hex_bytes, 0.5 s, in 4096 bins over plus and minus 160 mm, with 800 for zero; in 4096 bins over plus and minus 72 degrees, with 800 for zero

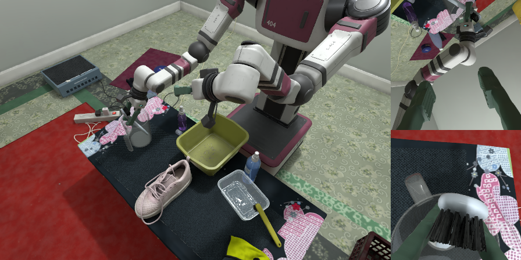R -282 716 675, -44 85 -29, -55 0 83, 19. L -14 416 509, -49 58 65, -87 -24 -44, 56. Camera 864, 0 76 65, 100 0 0

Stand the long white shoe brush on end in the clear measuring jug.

7FD8018078008008009E5800800800800800800707
